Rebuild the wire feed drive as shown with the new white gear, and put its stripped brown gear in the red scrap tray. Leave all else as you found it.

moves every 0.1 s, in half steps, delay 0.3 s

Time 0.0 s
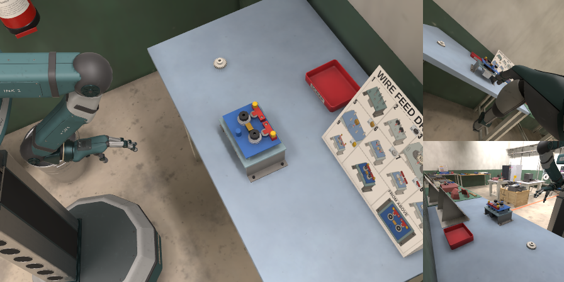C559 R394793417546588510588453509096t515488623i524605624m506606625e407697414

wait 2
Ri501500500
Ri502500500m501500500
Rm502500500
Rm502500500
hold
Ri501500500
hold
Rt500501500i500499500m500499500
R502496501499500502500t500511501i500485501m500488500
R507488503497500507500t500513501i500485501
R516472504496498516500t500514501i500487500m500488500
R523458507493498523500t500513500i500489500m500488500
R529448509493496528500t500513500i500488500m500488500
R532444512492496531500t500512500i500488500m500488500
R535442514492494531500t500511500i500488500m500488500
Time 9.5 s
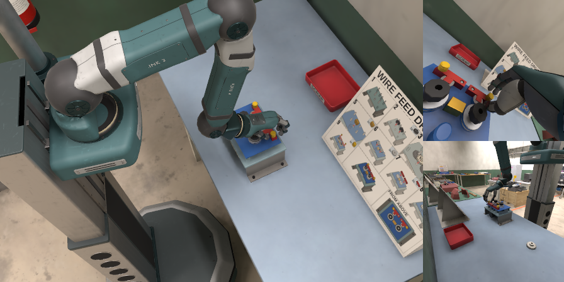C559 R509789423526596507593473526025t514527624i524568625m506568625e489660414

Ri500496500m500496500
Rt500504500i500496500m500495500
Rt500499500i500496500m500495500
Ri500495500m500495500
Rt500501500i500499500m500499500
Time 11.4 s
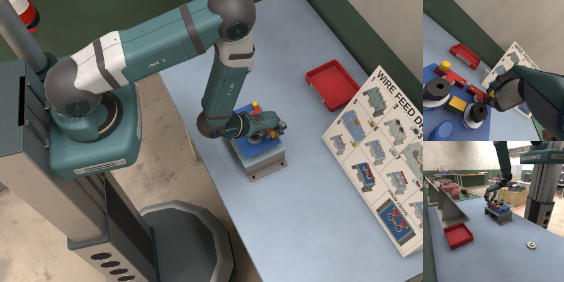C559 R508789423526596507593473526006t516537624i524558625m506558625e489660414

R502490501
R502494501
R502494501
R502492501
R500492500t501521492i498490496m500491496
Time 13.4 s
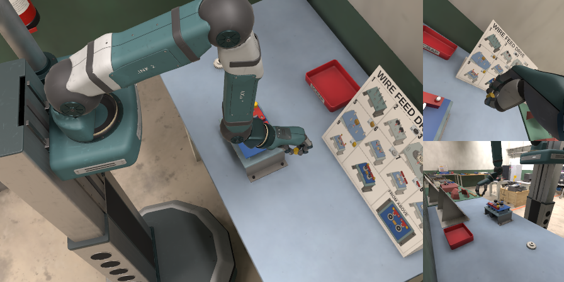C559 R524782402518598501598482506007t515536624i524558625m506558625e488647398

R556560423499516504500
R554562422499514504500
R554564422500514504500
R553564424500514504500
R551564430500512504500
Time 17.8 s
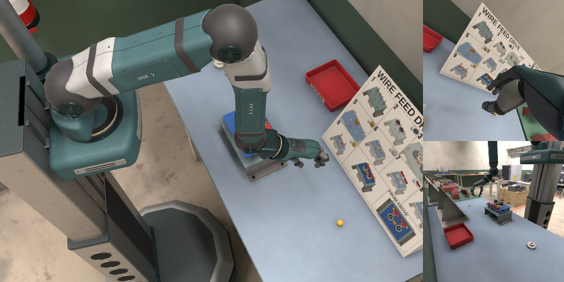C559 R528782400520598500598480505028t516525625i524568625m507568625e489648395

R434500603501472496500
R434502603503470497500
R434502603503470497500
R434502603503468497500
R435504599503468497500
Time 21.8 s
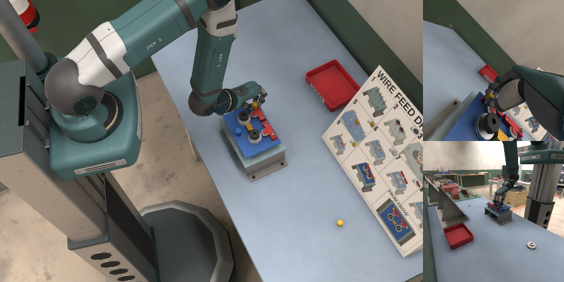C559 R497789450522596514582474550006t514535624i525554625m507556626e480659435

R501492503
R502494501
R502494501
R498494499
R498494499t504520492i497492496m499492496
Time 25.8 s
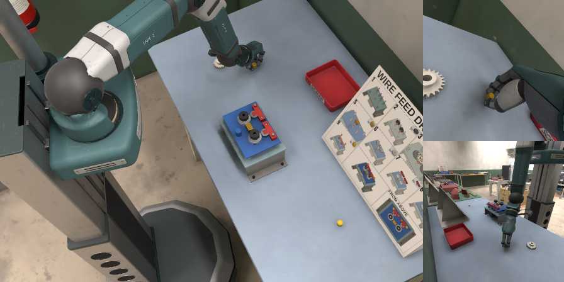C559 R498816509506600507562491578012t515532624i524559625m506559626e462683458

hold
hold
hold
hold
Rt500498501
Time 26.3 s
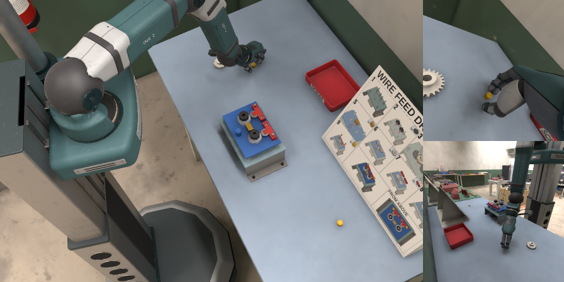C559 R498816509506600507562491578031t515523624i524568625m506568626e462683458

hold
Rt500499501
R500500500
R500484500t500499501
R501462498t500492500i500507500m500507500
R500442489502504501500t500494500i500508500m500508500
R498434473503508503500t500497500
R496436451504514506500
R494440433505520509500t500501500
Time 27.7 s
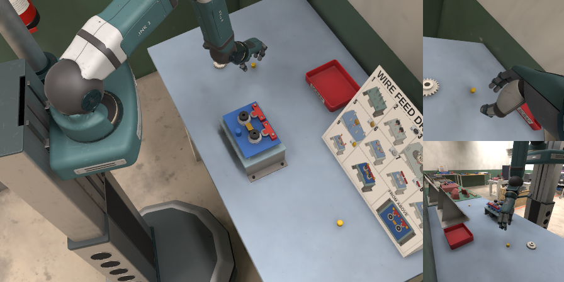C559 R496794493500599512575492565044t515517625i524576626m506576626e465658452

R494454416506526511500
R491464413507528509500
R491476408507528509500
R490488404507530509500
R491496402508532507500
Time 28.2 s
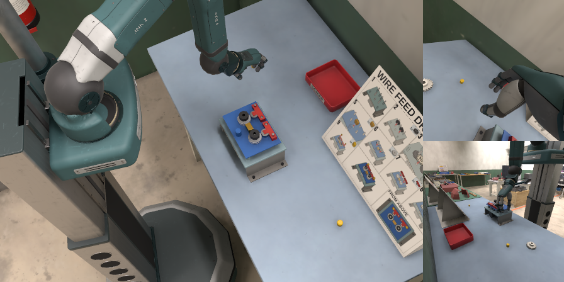C559 R493782472496598520589495546044t515517625i524576626m506576626e468645443

R491500402508532507500
R490504404506532507500
R491514415507530505500
R492526432505524504500
R496536460501514503500
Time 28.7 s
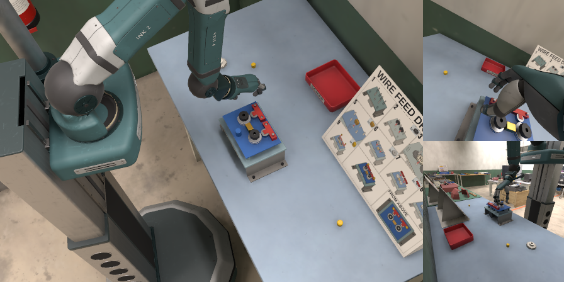C559 R490780451496596527597498523044t515517625i524576626m506576626e474644434

R500540483
R501528496
hold
hold
hold
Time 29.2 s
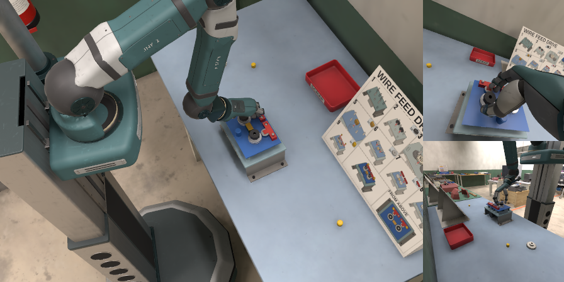C559 R489788440497595530600500509044t515517625i524576626m506576626e482654428

hold
Rt500506500i500495500m500494500
hold
Rt500506500i500495500m500494500
Rt500506500i500494500m500494500
Rt500505500i500495500m500494500
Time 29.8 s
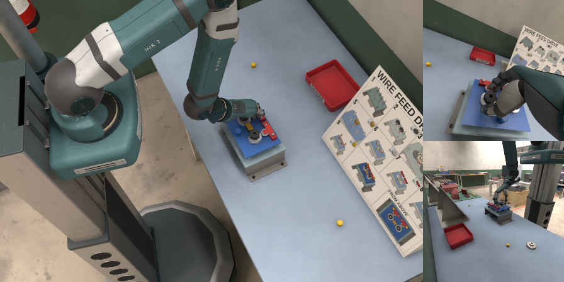C559 R489788440497595530600500509038t515520625i524574626m506573626e482654428

Rt500505500i500494500m500494500
Rt500501500i500494500m500497500
Rt500500499i500494500m500499499
Rt500510498i499497499m500495498
Rt502524493i498491497m500489496
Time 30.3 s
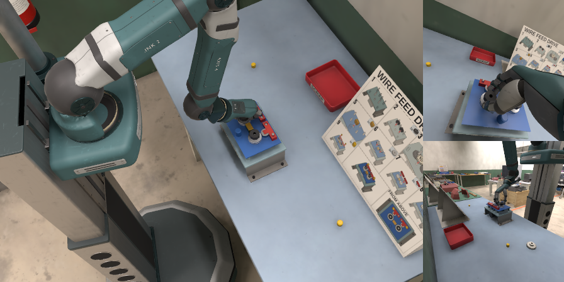C559 R489788440497595530600500509025t515526625i524566626m506566626e482654428

Rt503530490i498489495m500486494
Rt503528490
Ri498487495m499486494
Rt503528490i498487496
Rt503529489m499485494
Ri498486496
Rt503530489
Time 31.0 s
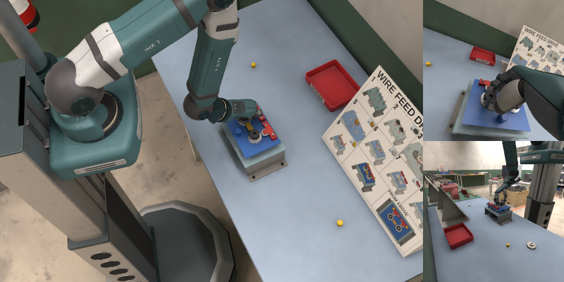C559 R488788440497595530600500509021t515528625i524564625m506565625e482654428

Rt503531488i497486495m500484493
R500498500498496499500i497485495
R499498502494492498500t504532487m499484493
R501498503486482497500t504533486
R500498504480476496500t504535486i497483494m499483493
R500498504478470496500t503535485m500483492
R500498504479468494500t502536484i497482493m500482492
R498498506478466491500m499483492
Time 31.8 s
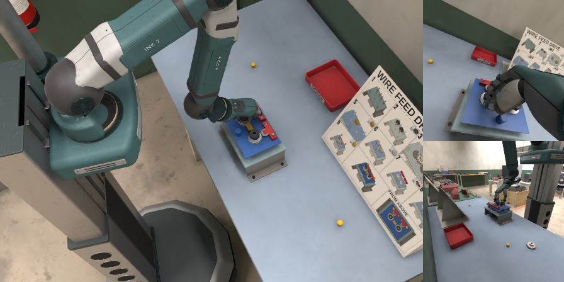C559 R489788440497597523598499517020t517528625i524564626m506564625e481652429

R497498507478466491500
R496498509480466492500t497536484
R494498509480466490500
R495498507481464488500t494535484i498481493m501485493
R495498507480464486500
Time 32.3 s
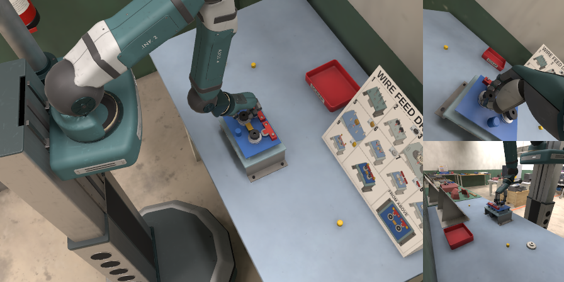C559 R489788440499600503590499544019t522529624i523564625m505562625e479649430

R495500507482464485500t493535485
R493500506482466485500
R493500506483466483500t493535484
R494500504485468483500
R497500501489476485500t500536484i497484494m499481490
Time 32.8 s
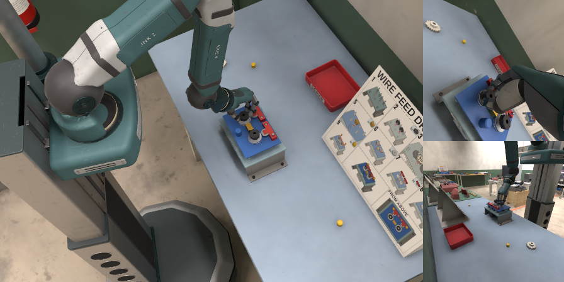C559 R488788440512599488573499568020t520529624i524564625m506563626e478649433

R500500500493484491500
R503498499496492494500t505536485i498486496
hold
hold
hold
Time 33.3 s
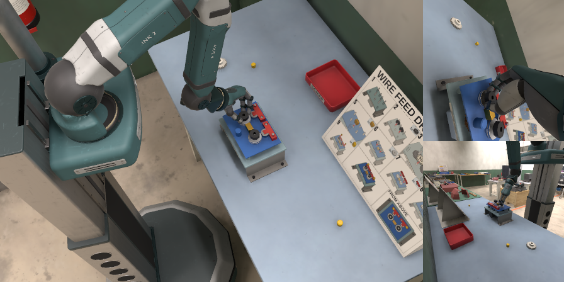C559 R488788441526595483558499582020t511528624i524561624m506565627e477651435

Rt502520494i498493498m500490496
Rt500501500i499500500m500500501
Rt500498500i500502500m500502500
Rt500497499i500504500m500504499
Rt501492499i500511500m500510498
Rt503489499i500517500m500512499
Rt503493500i500511500m500508499
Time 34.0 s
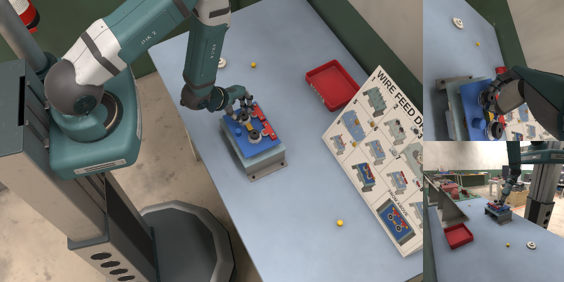C559 R488788441527595482557499582024t511525625i524562625m506566627e477651435

Rt502498500i499504500m500502499
hold
Rt501502500m500499500
hold
hold
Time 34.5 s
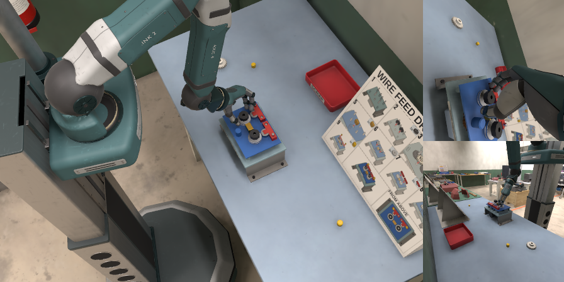C559 R488788440527595482557499582046t514516624i524577625m506577625e477651435

hold
hold
R498502499
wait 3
R501490498
R501480498
R498474499
R498476499502506505500
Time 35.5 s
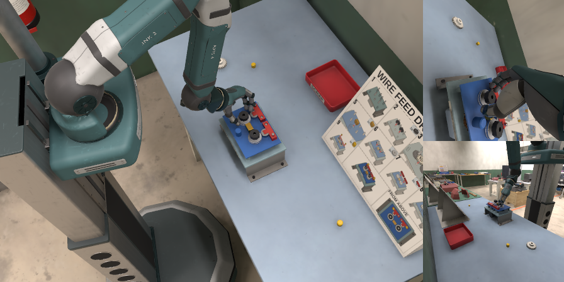C559 R488788440527595482557499582044t515517624i524577625m506576625e477651435

R497484501516534524500
R497490503533568543500
R497492503540588550500
R495492502540594552500
R497492503536596551500
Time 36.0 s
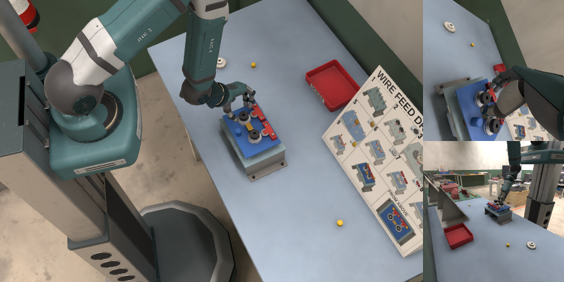C559 R487783441514598486569500572044t515517624i524577625m506576625e476645433

R499492504533598547500
R501494503530600544500
R503494503528602543500
R506494502524604542500
R508494501519604540500
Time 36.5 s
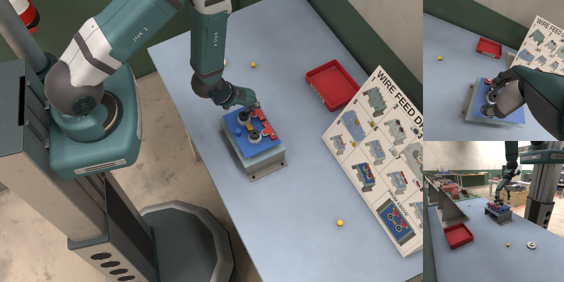C559 R484781443475593527597526501044t515517624i524577625m506576625e475638429

R511496500515606538500
R511496500511608537500
R510498497506610535500
R512500496503610531500
R513502494497610529500
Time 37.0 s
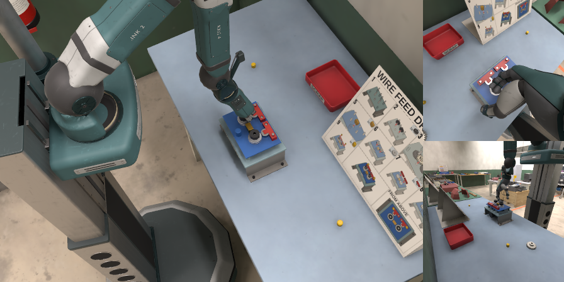C559 R487779446492576564540561432044t515517624i524577625m506576625e472634428

R511504494492602525500
R508502497494566515500
R503502499498528506500
R501500498
hold
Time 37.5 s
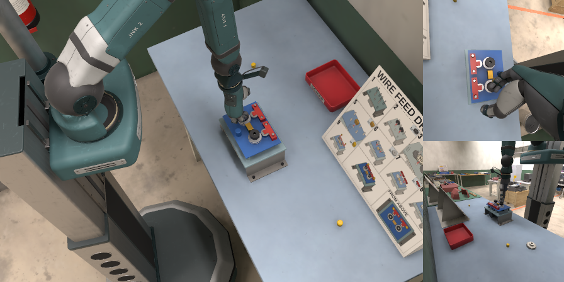C559 R490780444528579554465561429044t515517624i524577625m506576625e471634430

hold
hold
R500512500
R499520502500492500500
R497516501499450502500
R496512505500404500500i500503501m500503501
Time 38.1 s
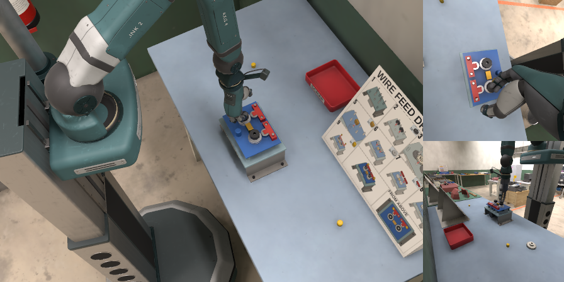C559 R491780444530580553461560431044t515517624i524577625m506576625e470634430

R493510506500378500500i501505502m500506502
R491508505501374498500i501506502m500507502
R490508503501372498500i501507502m500508502
R490510503501370498500i501508502m500509502
R492510499500372500500i501508502
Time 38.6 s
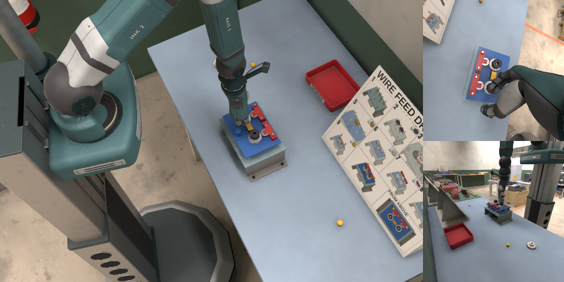C559 R488782444498580560502560420039t515517624i523572624m506572624e473635429

R492510499500372500500i502509502m501510502
R493510497500372500500
R493510495500372500500i502510501m501510502
R496512494500370500500i503511501m501511502
R498512493500370500500i503511501
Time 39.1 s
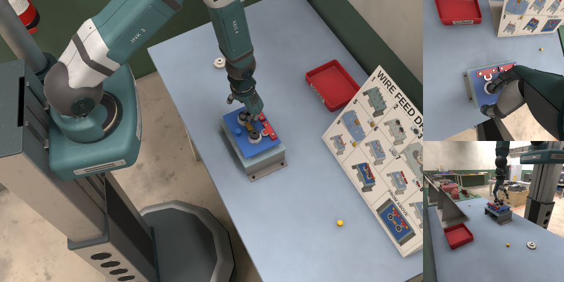C559 R485781441443580519576560475041t515517624i523573625m506574625e475636426

R500510494499372502500i503512501m501512502
R503510493497372501500
R504510495497370501500i503513501
R506510496497372501500i503514501m501513503
R508510497497372501500
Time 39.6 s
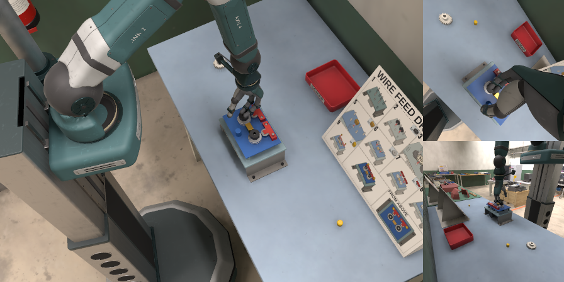C559 R486781437458580458557560557041t515517624i523573625m506574625e474637429

R507510498497372501500i503515501m501513503
R508512501497370503500m500513502
R507512503497372503500i503515500
R507512505497372501500i503515500m500514502
R506512507497372501500i503516500
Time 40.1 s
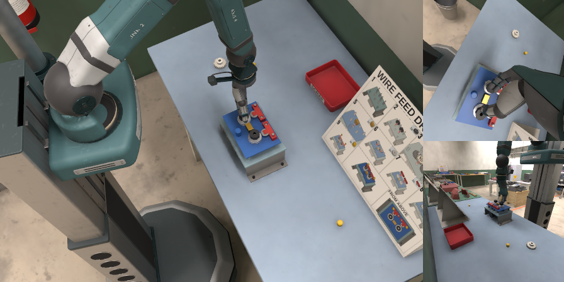C559 R490781436521580444475560576042t515518624i524574625m507575625e471636432

R503512508497372501500
R502510507497380501500
R500500504499422502500m500514502
R500488500499474502500i502515501m500514502
R498490495500542500500
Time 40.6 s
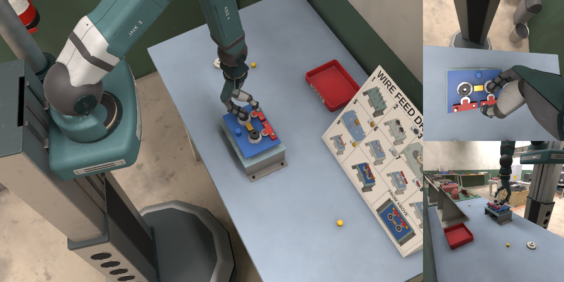C559 R493781440560580493421561510043t515517624i524575625m507575625e470635433

R497496492500594500500i500508500m500506500
R497500492500622500500i500503500m500501500
R497502492500628500500i499500500m499497500
R495502491500628500500i499497499m499495499
R492502493500626500500i499495500m500491499
